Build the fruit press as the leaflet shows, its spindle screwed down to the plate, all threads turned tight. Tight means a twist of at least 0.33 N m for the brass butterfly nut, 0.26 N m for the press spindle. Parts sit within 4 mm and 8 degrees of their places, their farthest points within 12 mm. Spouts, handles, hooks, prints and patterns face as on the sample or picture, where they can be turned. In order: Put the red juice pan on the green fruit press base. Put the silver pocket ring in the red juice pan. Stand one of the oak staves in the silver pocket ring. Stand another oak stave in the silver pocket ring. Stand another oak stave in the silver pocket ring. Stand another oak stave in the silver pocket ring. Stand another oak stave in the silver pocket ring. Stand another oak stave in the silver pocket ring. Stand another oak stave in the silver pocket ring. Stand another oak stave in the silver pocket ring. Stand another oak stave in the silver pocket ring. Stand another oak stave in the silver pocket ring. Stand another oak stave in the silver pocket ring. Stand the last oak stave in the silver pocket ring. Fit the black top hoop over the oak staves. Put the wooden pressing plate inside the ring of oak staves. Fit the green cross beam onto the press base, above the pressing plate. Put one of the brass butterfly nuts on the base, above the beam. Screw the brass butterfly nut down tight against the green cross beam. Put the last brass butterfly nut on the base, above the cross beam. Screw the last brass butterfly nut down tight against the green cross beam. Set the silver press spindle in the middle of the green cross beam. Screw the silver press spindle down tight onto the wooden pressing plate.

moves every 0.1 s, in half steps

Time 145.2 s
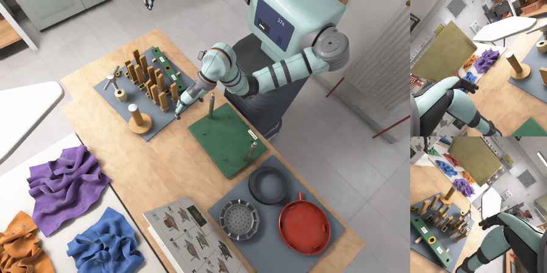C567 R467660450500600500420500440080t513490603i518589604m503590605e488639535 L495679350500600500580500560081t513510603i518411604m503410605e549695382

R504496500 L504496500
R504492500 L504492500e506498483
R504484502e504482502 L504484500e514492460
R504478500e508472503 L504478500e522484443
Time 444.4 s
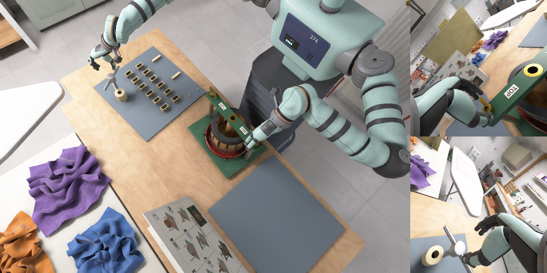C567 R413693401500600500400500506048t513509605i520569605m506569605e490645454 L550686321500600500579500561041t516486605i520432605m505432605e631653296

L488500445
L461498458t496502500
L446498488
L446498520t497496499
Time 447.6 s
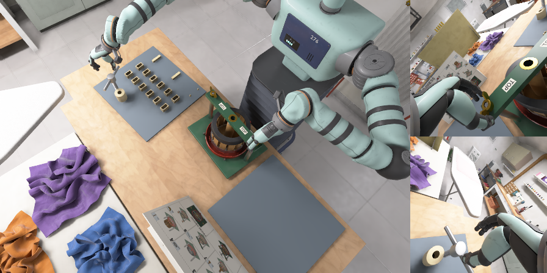C567 R414693401500600500400500506048t513509605i520569605m506569605e490645453 L550688322500600500583500556040t513490604i520438605m505437605e633654296

L502498502500524500500i500503500m500504500e512522501
L502498502500534502500t501488499i499504499m500503499
L502498502500542502500t500497500i500501500m500501500
L502498500500550500500t500495500i500499500
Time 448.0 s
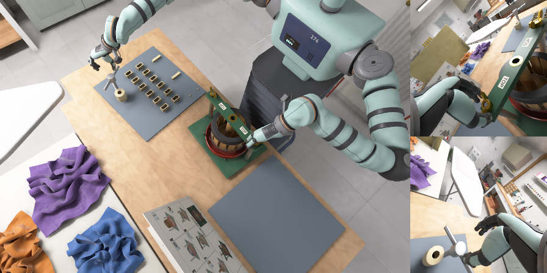C567 R414694401500600500400500506048t513509605i520569605m506569605e490645453 L550688322500600500594500533030t513484604i520441605m505442604e637658296

L500496500500556500500t499496501i500498501
L500498502500558500500
L500498502500558500500t499495499i500502500m500502500
L498498502500556500500t501478494i499512497m500510497e492526503
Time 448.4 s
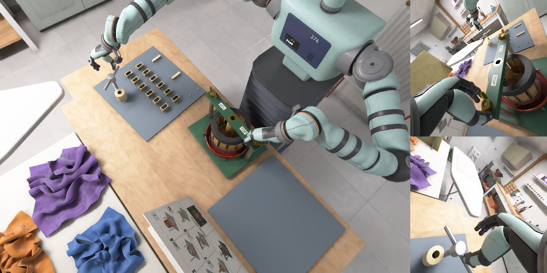C567 R414693401500600500400500506048t513509605i520569605m506569605e490645453 L550688322500600500600500496030t514483605i520439606m505441605e640662296

L498498502500556500500t503466487i498519495m500516494
L500498500500556500500t502472489i498515495m500512495
L498496502500554500500t499484494i499509498m500506499
L498498504500548500500t497493498i500506499m500502500
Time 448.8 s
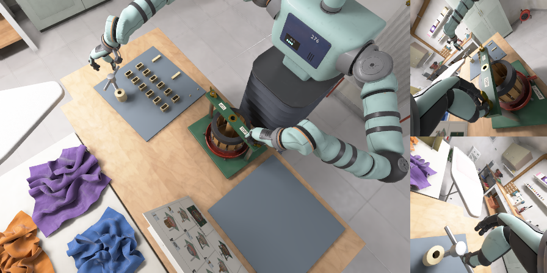C567 R414693400500600500400500506048t513509605i520569605m506569605e490645453 L550688322500600501589500455008t518469602i518447604m505451602e637666297

L500498504498538502500t496498499i501503499m500500501
L500498504498530500500t495500500i501502499m500498501
L502498504500528500500t494503501i501501500m500496502
L502498502500526500500t494504501i501500500
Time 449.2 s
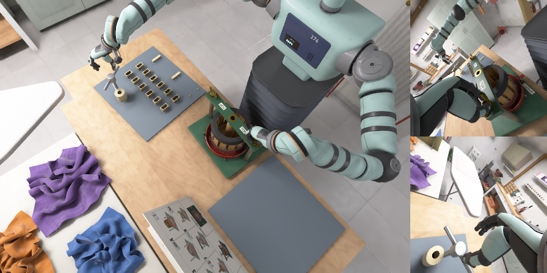C567 R413694401500600500400500506048t513509605i520569605m506569605e490645453 L549688323500600500574500433009t520471603i518447604m505451603e633667297

L502498502498524500500t493505501m500497501
L504500502498524500500i502499500
L504500502500524500500t492506502m500498501
L504498502500516500500
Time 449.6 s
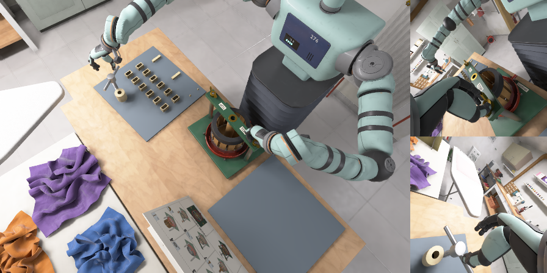C567 R413694401500600500400500506048t513509605i520569605m506569605e490645453 L549688323500600500561500421012t521471602i518446604m505447604e629667297

hold
L506500501t491507501i502496501m500497500
Lm500496500
hold
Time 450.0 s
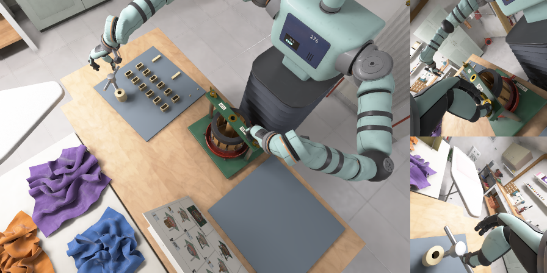C567 R413694401500600500400500506048t513509605i520569605m506569605e490645454 L549688323500600500557500418014t522471603i518446605m505444605e629667297

hold
hold
L504498502500500500500
hold
hold
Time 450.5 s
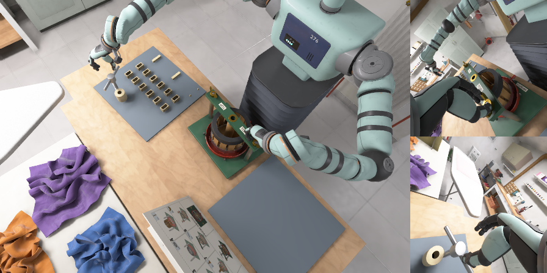C567 R413694401500600500400500506048t513509605i520569605m506569605e490645454 L549688323500600500558500419015t522472602i518446605m505443605e629667297

hold
L502498502500500500500
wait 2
L504498500t491504502i502500501m500504500
Lt493505502i501500501
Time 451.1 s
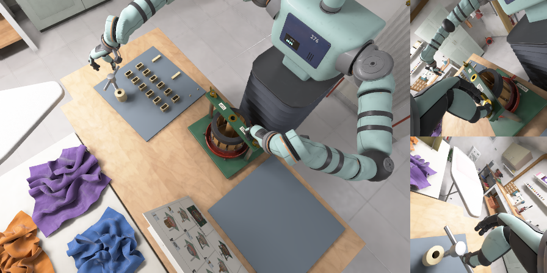C567 R413694401500600500400500506048t513509605i520569605m506569605e490645453 L549687323500600500559500419015t522472603i518446605m505443605e629667297

L504498500500496500500t492506502i501499501m500502500
L508498499500484500500t492511501i502493500m500494500
L508498499500472500500t491515501i502488500m500488500
L508498499500464500500t492516501i502487500m500488500
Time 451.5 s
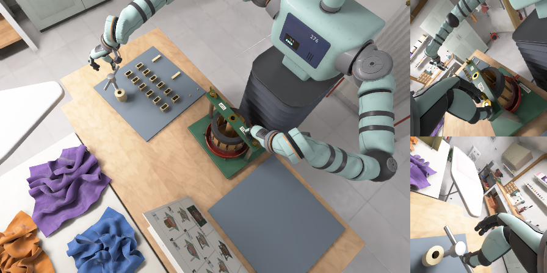C567 R413694401500600500400500506048t513509605i520569605m506569605e490645453 L549687323500600500568500427025t518479604i519442605m505440605e632667297

L506496499500458500500t493513500i501488500
L504494500500456500500t497506500i500495500
L502480502500468502500t499502500
R502498502 L500458502500486502500i500501500
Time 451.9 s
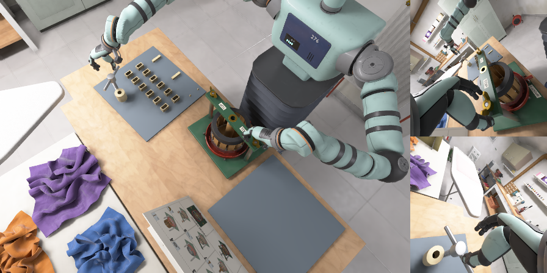C567 R414693401500600500400500506048t513509605i520569605m506569605e490645453 L550686322500600500586500450046t512490604i520431605m505433605e637664296

L500456504500504500500t501499500
L503470506500518500500
L505486511500532500500
L506500515500544500500
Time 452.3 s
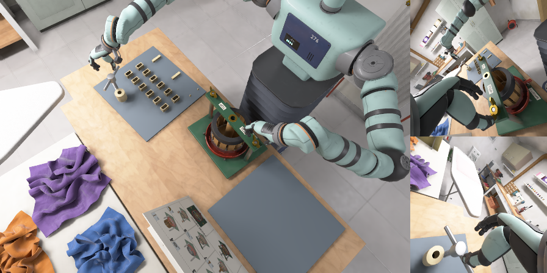C567 R414694401500600500400500506048t513509605i520569605m506569605e490645453 L550680323500600500582500443045t513490604i520432605m505433605e634661296

L506510515500548500500
L505514511500544500500
L505522507500528500500
L502532504500512500500
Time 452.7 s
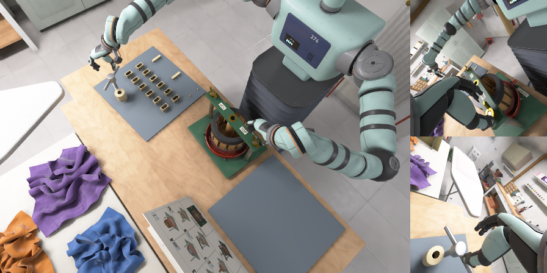C567 R413694401500600500400500506048t513509605i520569605m506569605e490645453 L551683326500600500558500418044t513490604i520432605m505433605e630664297

L502526504
L504510502
hold
hold
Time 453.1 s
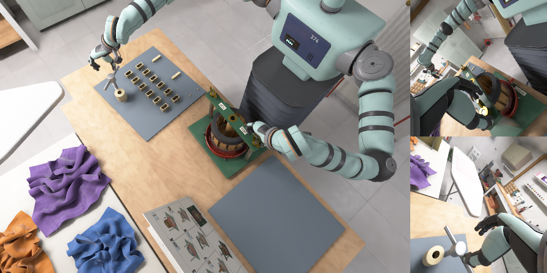C567 R414693401500600500400500506048t513509605i520569605m506569605e490645453 L551687326500600501557500418044t513490604i520432605m505433605e630667297

hold
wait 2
L498496500498500500500
L494494499
L492496497
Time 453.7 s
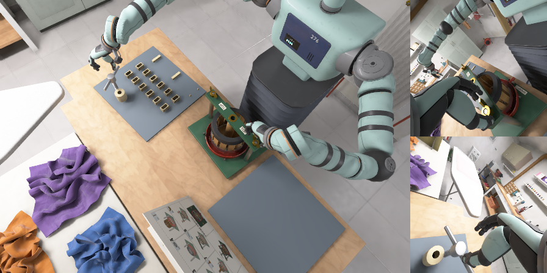C567 R414694401500600500400500506048t513509605i520569605m506569605e490645453 L550687326500600500557500418044t513490604i520432605m505433605e629666297

L493498495
hold
Lt498499500
Lt497499500
Lt496499500
hold
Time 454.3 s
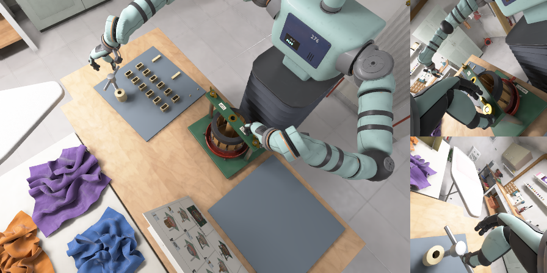C567 R414693401500600500400500506048t513509605i520569605m506569605e490645453 L549687325500600500557500418044t515489604i520432605m505433605e628666297

L496498498t495500500
L492498497
L490498497
L488498497t492499500
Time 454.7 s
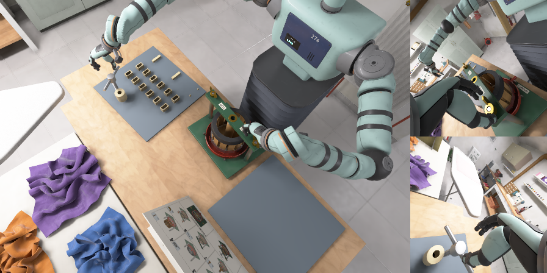C567 R414693401500600500400500506048t513509605i520569605m506569605e490645453 L548687325500600500557500418045t518490605i520432605m505433605e627666298

L486498498t490498500
L498498500500500500500t487497499
L502498498
Lt485495498
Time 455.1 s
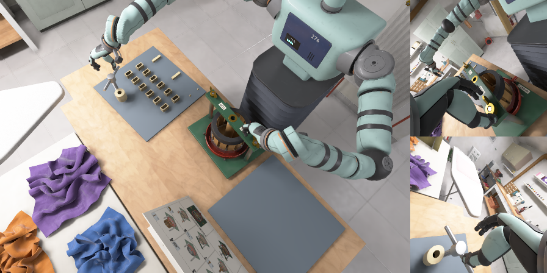C567 R414693401500600500400500506048t513509605i520569605m506569605e490645453 L548687325500600500558500418046t519491605i520432605m505433605e627666298

Lt484496498
Lt483495498
L496498498t483495498
Lm500501500
L500498498500504500500t492494500i500505500m500505500
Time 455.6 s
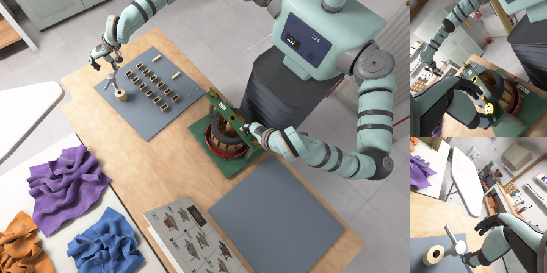C567 R414693401500600500400500506048t513509605i520569605m506569605e490645453 L548687325500600500558500418044t517490604i520432605m505433605e627666298

L506498501500506500500t495494500
L509496507i500505500m500505500
L509492511t496495500i500505500m500505500
L507476511
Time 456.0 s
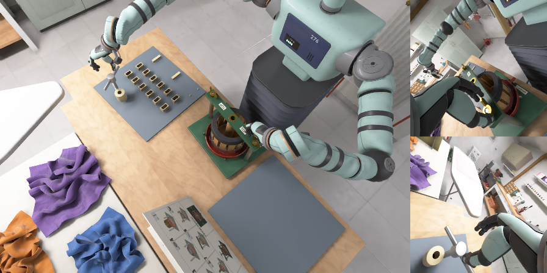C567 R413694400500600500400500506048t513509605i520569605m506569605e490645453 L549686326500600500556500417034t514486605i520439605m505440605e628666297

L505452507t498495500m500502500
L502454500500492502500t499499500
L501476494500474500500t501492498i499505499m500504499
L501494488500458500500t501484496i499509498m500508497
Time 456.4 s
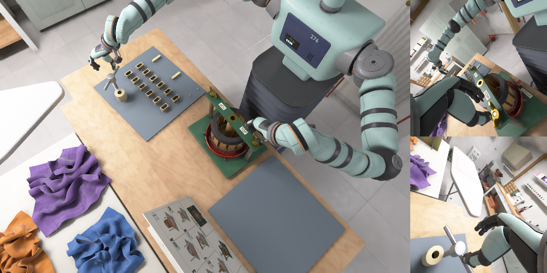C567 R413694401500600500400500506048t513509605i520569605m506569605e490645453 L549679325500600500567500425025t513480604i520443605m505443605e629661297

L500504484500448500500t500499500i500499500m500499500
L500510486500446500500m500497501
L499514490500450502500
L500524496500466502500
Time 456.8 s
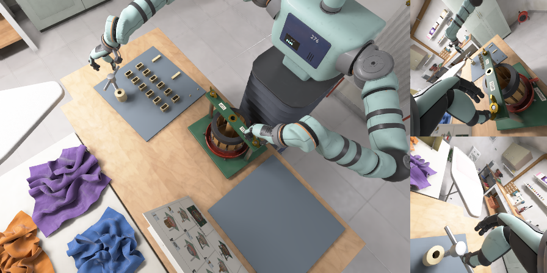C567 R414693401500600500400500506048t513509605i520569605m506569605e490645453 L549682322500600500590500456026t513480604i520441605m505441605e636660296

L502536500t500501500
L502530500498498500500
hold
L502500502500500500500
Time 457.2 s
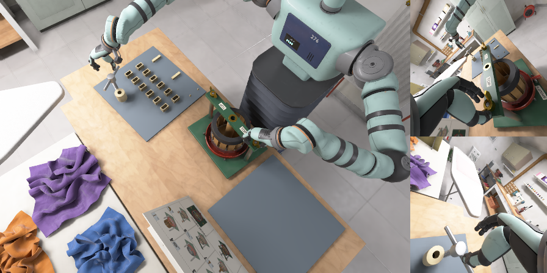C567 R414694401500600500400500506048t513509605i520569605m506569605e490645453 L549688322500600500591500458027t513481604i520441605m505441605e638663296

L502498502
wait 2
L504498504500512500500
L507496507500524500500t500494499i500502499m500502499
L505496506500532500500t500488498i499505499m500505499
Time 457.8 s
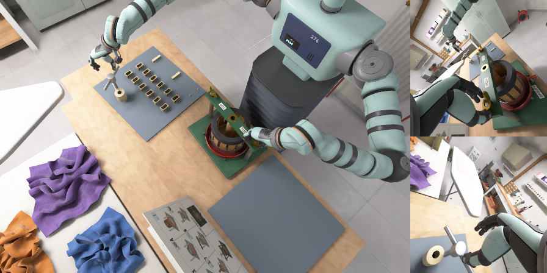C567 R414694401500600500400500506048t513509605i520569605m506569605e490645453 L549688323500600500587500451026t513480604i520441605m505442605e637663296

L500496504500538500500t501483495i499508498m500508497
L500498502500542500500t499502501i500499501m500499501
L498498502500542500500t498505501
L498496504500536500500
